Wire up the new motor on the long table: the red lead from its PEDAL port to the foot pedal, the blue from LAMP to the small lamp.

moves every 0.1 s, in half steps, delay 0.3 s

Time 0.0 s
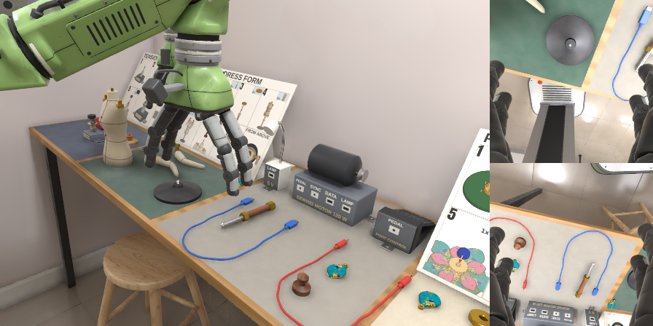C523 R484548368500600500413500550126t518426647i518574647m482574647r482426647e417510338 L461548454500600500587500450126t518574647i518426647m482426647r482574647e393497419

R498498500 L496498499
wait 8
R498500498 L494498501
R515510499500502500500t500506500i500494500m500494500r500506500 L473492513
R531522500500506500500t500512500i500489500m500489500r500511500e524510511 L447484528
R544532503500510498500t500511500i500489500m500489500r500511500 L427480540
R553536502500510498500t500509499i500490499m500490499r500510499 L417476547
R557538501500512498500t500506500i500489500m500489500r500511500 L413478548
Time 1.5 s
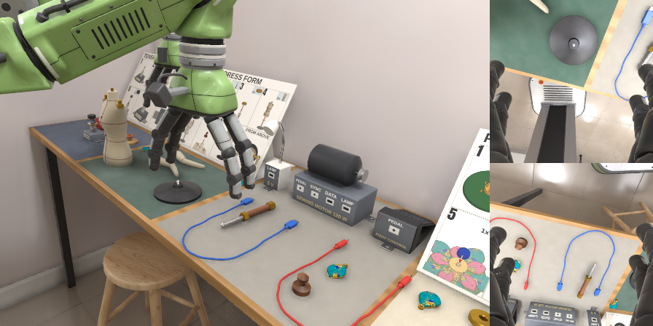C523 R486549368500600500414500551124t518430647i518570647m482570647r482430647e418511338 L458547456500600500587500450126t518574647i518426647m482426647r482574647e392498419

R561538500500514498500t500505500i500489500m500489500r500511500 L413474548
R559538500500516498500t500505500i500488500m500488500r500512500 L413476546
R559538502500516498500t500507500i500489497m500489497r500511497 L413476548
R559538502500516498500t500508500i500489493m500489493r500511493 L413476548
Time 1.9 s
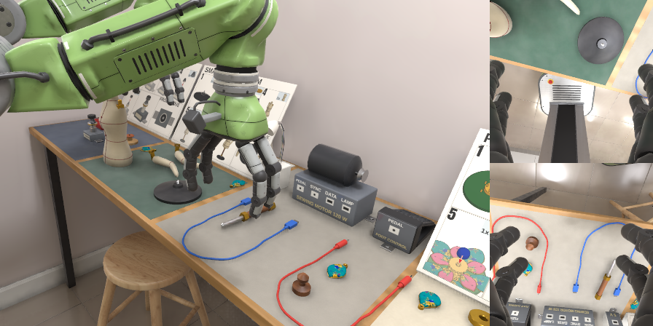C523 R498557368500600500418500558097t518442647i518555647m482555647r482445647e427514342 L441542466501600500587499450126t518574647i518426647m482426647r482574647e383503422

R559538502500516498500t500508500i500487486m500487486r500513486 L411474548
R559538502500514498500t500509497i500488487m500488487r500512487 L413474548
R559538502500514498500t500509493i500489491m500489491r500511491 L413474548
R557538501500512498500t500509490i500490497m500490497r500510497 L415474546
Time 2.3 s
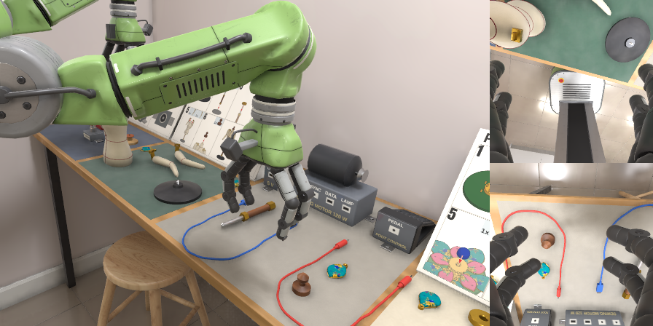C523 R511566369499600500426500567073t518451647i518540642m482540642r482460642e437516345 L423537476500600500587500450126t518574647i518426647m482426647r482574647e374503424

R553534500500510498500t500511487i500494499m500494499r500506499 L420476545
R545530501500508498500t500511491i500495500m500495500r500505500 L429480539
R536524501500508498500t500508495i500497500m500497500r500503500 L438482533
R520514500t500506499 L462488517
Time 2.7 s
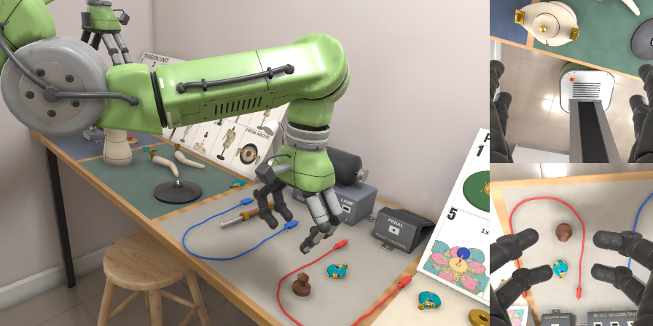C523 R523575369499600500432499574046t518464638i518526631m482526631r482474631e448516348 L406532486500600500587500450126t518574647i518426647m482426647r482574647e365498427

Rt500505500 L485494505
Rt500505500
Rt500505498i500496498m500496498r500504498
Rt500502500i500499500m500499500r500501500
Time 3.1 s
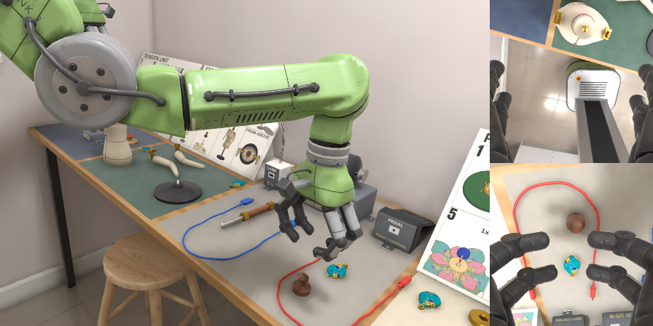C523 R530579369499600500436500577032t518474631i518522631m482522631r482478631e456514349 L396529492500600500587500450126t518574647i518426647m482426647r482574647e360495429

Ri500501500m500501500r500499500
R496496499i500502501m500502501r500498501
hold
hold
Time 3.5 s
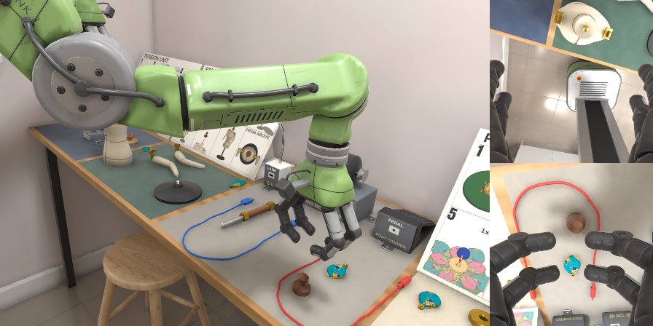C523 R530579369500600500436500576025t518479630i518520630m482520630r482480630e456514349 L396529492500600500587500450126t518574647i518426647m482426647r482574647e360494429

hold
B502497500
B509489500
B518477500
L506500499500500500500 B527466500
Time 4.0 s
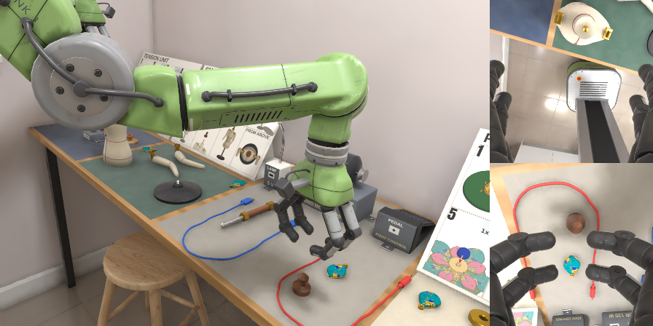C523 R530579369500600500435500576027t518479631i518522631m482522631r482478631e455515349 L396529492500600500587500450126t518574647i518426647m482426647r482574647e360494429

B533458500
B536454500
B537453500
B534456500
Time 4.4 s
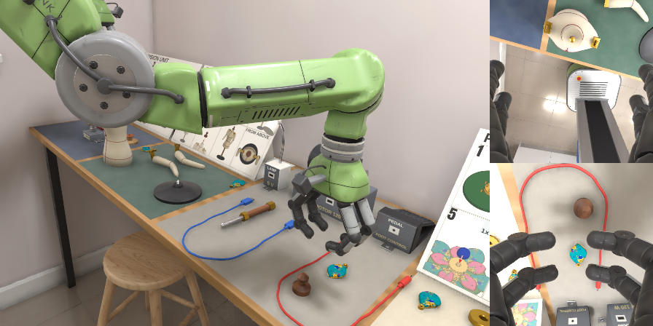C523 R539578371501600500435500576027t518479631i518522631m482522631r482478631e466514351 L404529493501600500587499450126t518574647i518426647m482426647r482574647e371495431

B529463500
L484496497 B521473500
B512485500
hold
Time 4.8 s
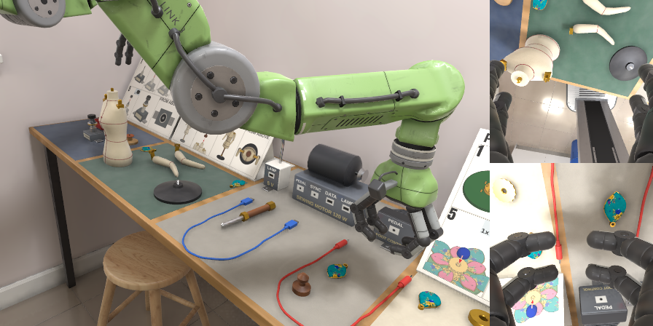C523 R566580375499600500435500576027t518479631i518522631m482522631r482478631e490514354 L432529497500600500587500450126t518574647i518426647m482426647r482574647e395495434

hold
hold
hold
hold
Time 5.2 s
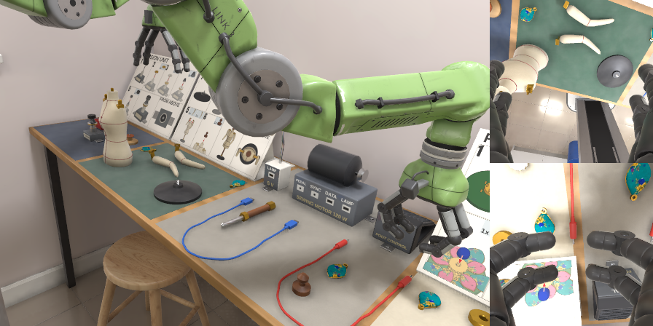C523 R575579376500600500435500576027t518479631i518522631m482522631r482478631e499515355 L441529498500600500587500450126t518574647i518426647m482426647r482574647e404495435

hold
hold
hold
hold
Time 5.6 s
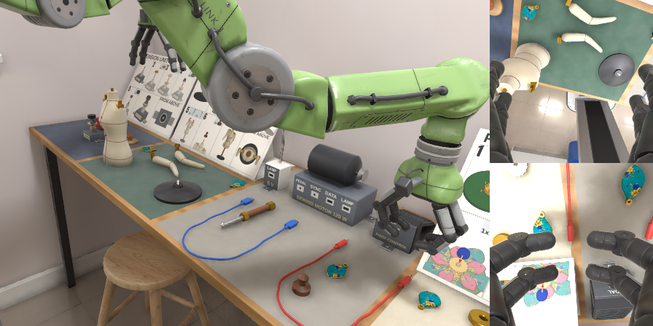C523 R574579376500600500436500576027t518479631i518522631m482522631r482478631e500514355 L439529498500600500587500450126t518574647i518426647m482426647r482574647e404494435

hold
R494522499
R496552499
R495574497
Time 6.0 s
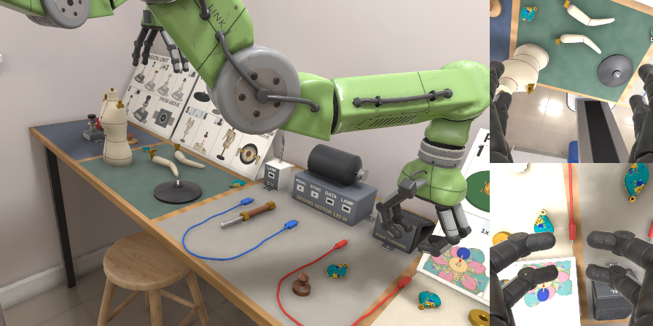C523 R575579376500600500435500576027t518479631i518522631m482522631r482478631e500515355 L440529498500600500587500450126t518574647i518426647m482426647r482574647e404494435

R496580497
R495578497
R494564499
R494546499
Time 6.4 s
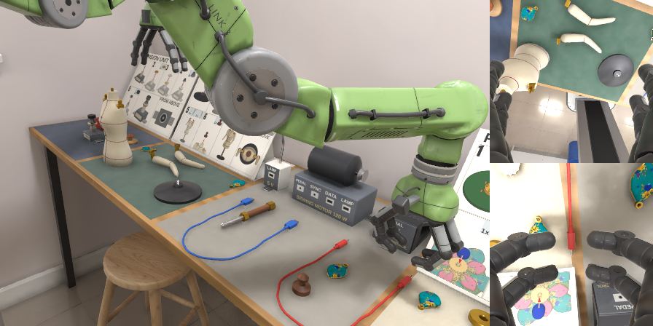C523 R574588375500600500435500576027t518479631i518522631m482522631r482478631e500515356 L440529498500600500587500450126t518574647i518426647m482426647r482574647e404494435

R496530499
R498514500
hold
hold
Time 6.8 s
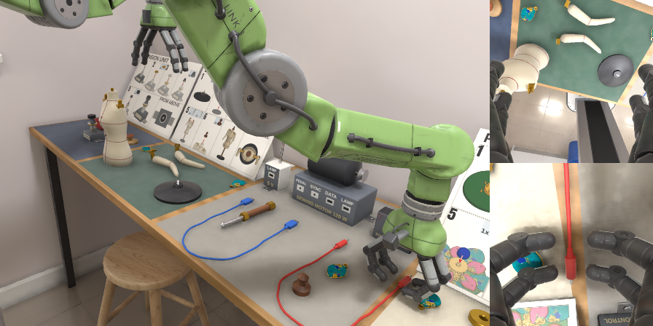C523 R573603375499600500435500576027t518479631i518522631m482522631r482478631e503515356 L440529498500600500587500450126t518574647i518426647m482426647r482574647e404494435

hold
Rt500506499i500495500m500495500r500505500
hold
Rt500505500i500495500m500495500r500505500
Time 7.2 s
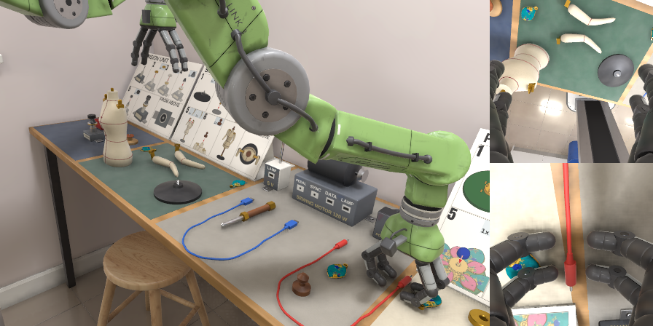C523 R573604375500600500435500576027t518479631i518522631m482522631r482479630e503515356 L440529498500600500587500450126t518574647i518426647m482426647r482574647e404494435

Ri500495500m500495500r500505500
Rt500502500i500495500m500495500r500505500
Rt500502500i500495500m500495500r500505500
Rt500503500i500495500m500495500r500505500
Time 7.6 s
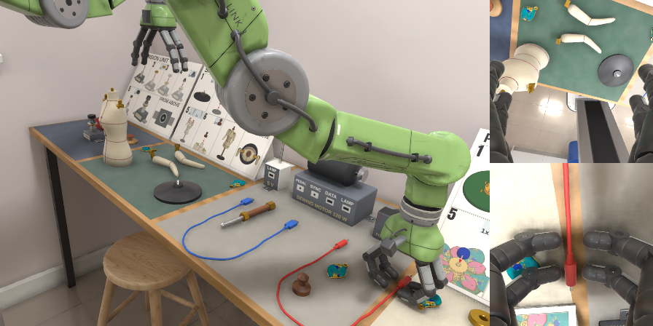C523 R573604375500600500435500576017t518485630i518517631m482517631r482483630e503515356 L440529498500600500587500450126t518574647i518426647m482426647r482574647e404494435

Rt500504500i500495500m500495500r500504501
Rt500504500i500495500m500500499r500499501
Rt500504500i500495500m500500499r500499500
Rt500504500i500496500
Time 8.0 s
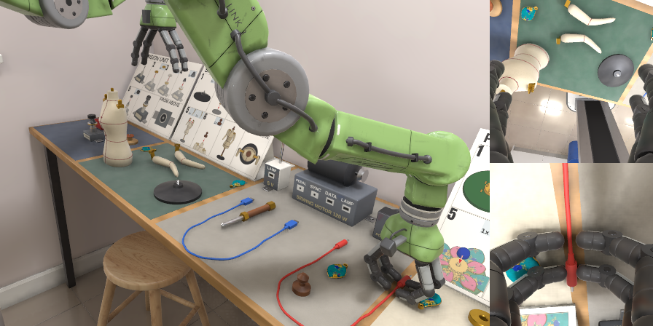C523 R573604375500600500435500576008t518487631i518511631m482512631r482488630e503515356 L440529498500600500587500450126t518574647i518426647m482426647r482574647e404494435

Rt500504500
R498488502t500501499i500497498m500497499r500503499
R497466505t500509493i500484489m500484491r500516491
R495440515500498498500t500516486i500474478m500474481r500526481
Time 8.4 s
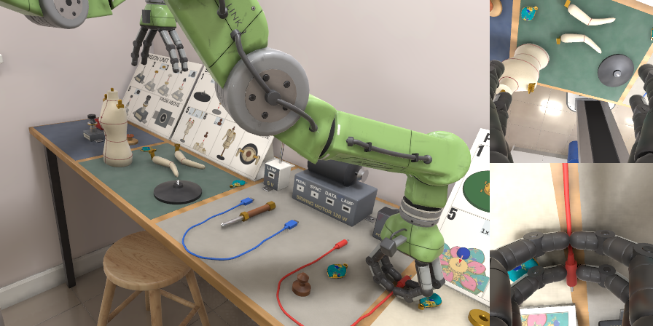C523 R573604375500600500435500576000t518492631i518506631m482512631r482487631e503515356 L440529498500600500587500450126t518574647i518426647m482426647r482574647e404494435

R489422526500496500500t500520484i500471474m500471477r500529477
R477432544500494500500t500520483i500470473m500471476r500530476
R467460565500492500500t500520483i500470472m500471476
R471496572500492502500
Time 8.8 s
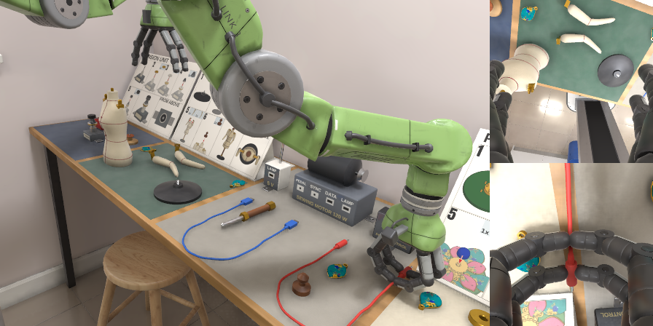C523 R573598377500600500435500576000t518493631i518506631m482510630r482489630e500516356 L440529498500600500587500450126t518574647i518426647m482426647r482574647e404494435

R495520566500494502500r500530476
R512530551
R518528532502498500500
R513520517
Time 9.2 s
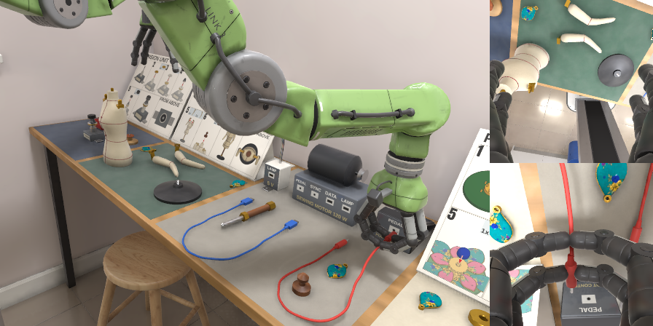C523 R568590389501600500431501573000t518493631i518506631m482510630r482489630e497516359 L440529498500600500587500450126t518574647i518426647m482426647r482574647e404494435

hold
hold
hold
hold
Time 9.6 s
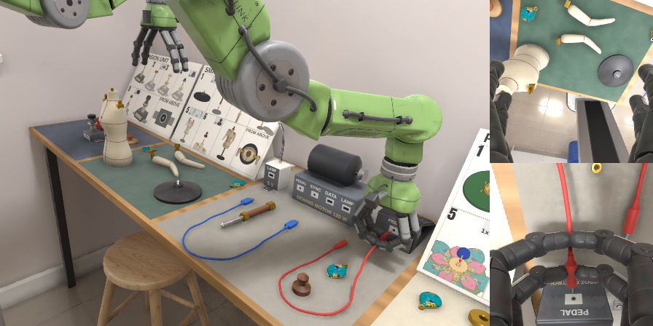C523 R571596397499600500430500571000t518493631i518506631m482510630r482489630e504513364 L440529498500600500587500450126t518574647i518426647m482426647r482574647e404494435

hold
hold
R500498500
R502498502495500503500
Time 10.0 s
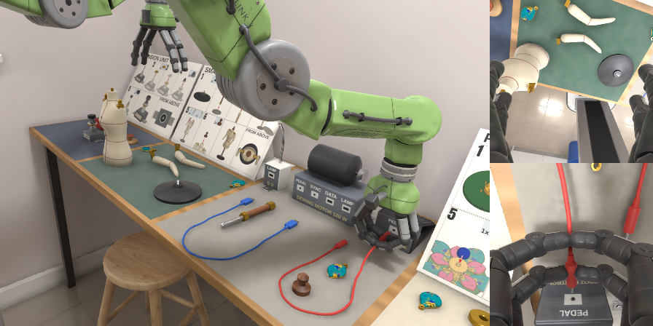C523 R571596397500600500430500571000t518493631i518506631m482510630r482489630e504513364 L440529498500600500587500450126t518574647i518426647m482426647r482574647e404494435

R505498505493500507500
R507496507493500505500
R505498507
R505498507
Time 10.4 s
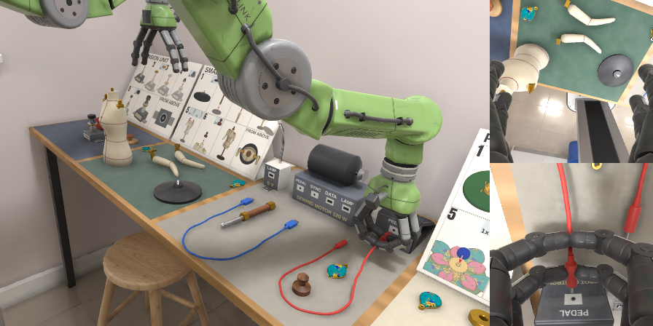C523 R571596397499600499430500571000t518493631i518506631m482510630r482489630e505512365 L440529498500600500587500450126t518574647i518426647m482426647r482574647e404494435

R505496507
R505496507
R505498507
R507498507
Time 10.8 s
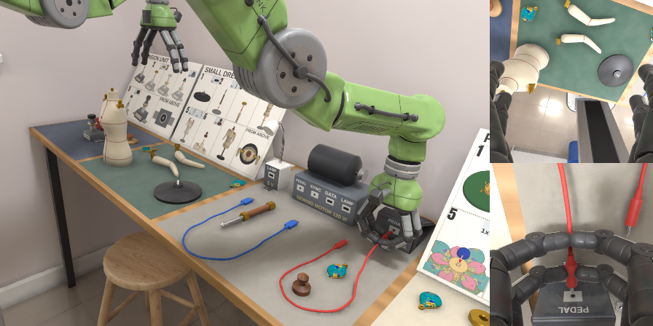C523 R573596399497600496430501571000t518493631i518506631m482510630r482489630e509509368 L440529498500600500587500450126t518574647i518426647m482426647r482574647e404494435

R509498508
R509496508
R509496508
R510496510
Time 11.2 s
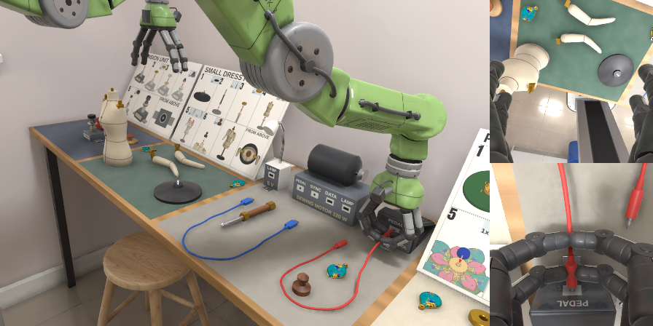C523 R574596401497600496430501571000t518493631i518506631m482510630r482489630e512508370 L440529498500600500587500450126t518574647i518426647m482426647r482574647e404494435

R512496511
R512496511
R512496511
R512494511
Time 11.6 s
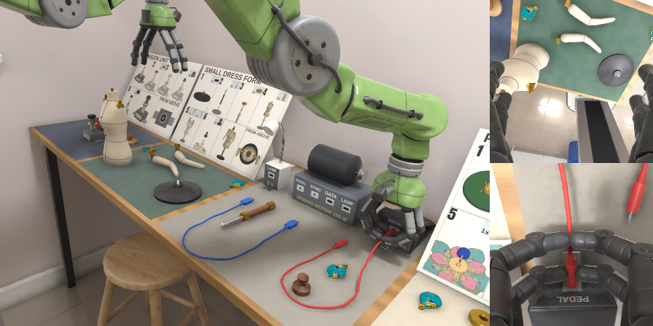C523 R576596402496600496430500572000t518493631i518506631m482510630r482489630e514506371 L440529498500600500587500450126t518574647i518426647m482426647r482574647e404494435

hold
R509494508
R505494503
R504494501
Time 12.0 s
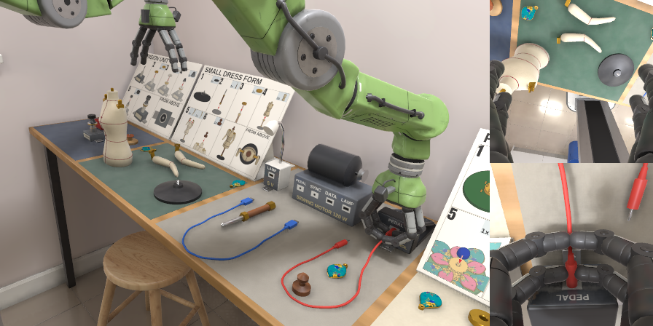C523 R576596402496600496430500572000t518493631i518506631m482510630r482489630e515504372 L439529498500600500587500450126t518574647i518426647m482426647r482574647e404494436

hold
R504494503
hold
hold
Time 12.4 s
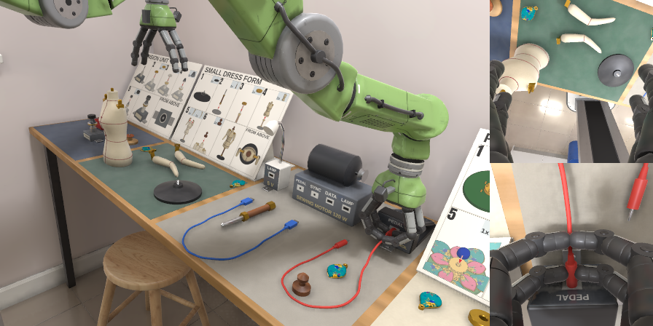C523 R576596402497600496430501572000t518493631i518506631m482510630r482489630e514505371 L440529498500600500587500450126t518574647i518426647m482426647r482574647e404494436

R500496500
R496498497
R498498498
hold
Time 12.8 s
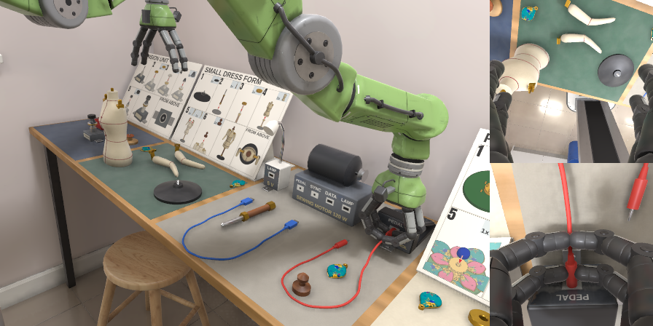C523 R576596402497600496430501572000t518493631i518506631m482510630r482489630e514506371 L440529498500600500587500450126t518574647i518426647m482426647r482574647e404494435

R498498500
hold
hold
Ri500470473
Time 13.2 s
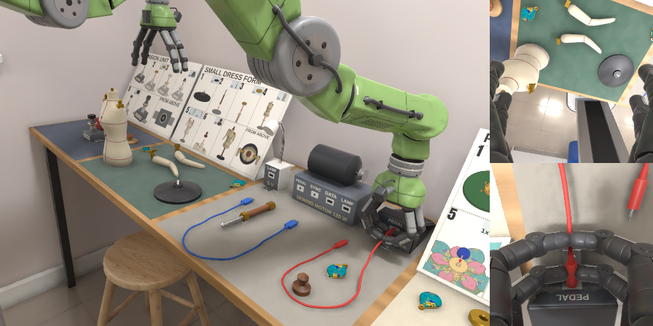C523 R576596402497600496430501571000t518493631i518506631m482510630r482489630e514506371 L440529498500600500587500450126t518574647i518426647m482426647r482574647e404494435

Rt500513488i500479481m500479484r500522484
Rt500498496i500498494m500496495r500504495
Rt500487501i500514499m500510500r500491500
Rt500485502i500517501m500512501r500488501
Rt500488502i500516502m500513502r500488502
Rt500496499i500507501m500506501r500494501
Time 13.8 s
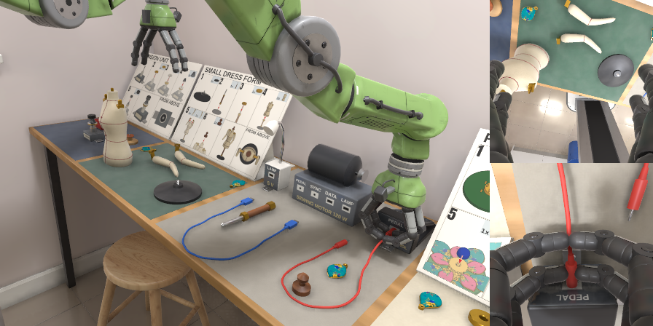C523 R576596402497600496430501571000t518491629i518506629m482511629r482489629e514506371 L440529498500600500587500450126t518574647i518426647m482426647r482574647e404494435

Rt500500499m500501500r500499500
Rm500499500
hold
R496494497
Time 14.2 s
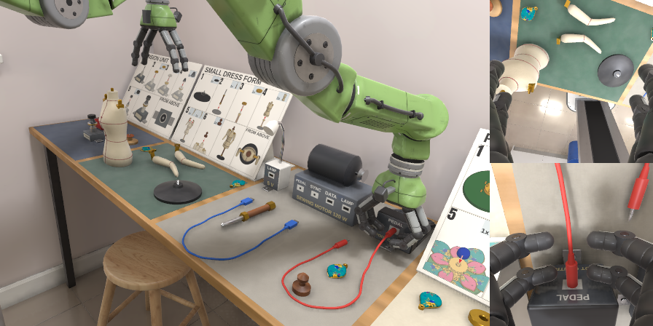C523 R576596402497600496430501571028t518478630i518522630m482522630r482478631e514506371 L440529498500600500587500450126t518574647i518426647m482426647r482574647e404494435

R486478489
R471460482
R444456483502506498500
R422464491504512499500
R414488501504516499500
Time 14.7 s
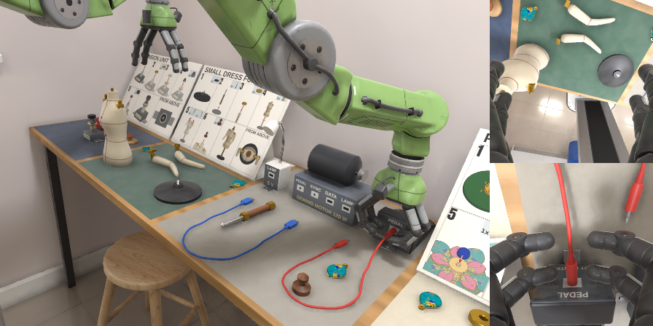C523 R575593401497600496430501571028t518478631i518522630m482522630r482478630e512507370 L440529498500600500587500450126t518574647i518426647m482426647r482574647e404494435

R418512510503516496500
R432526513502512498500
R451526511502508500500
R473516505502506500500
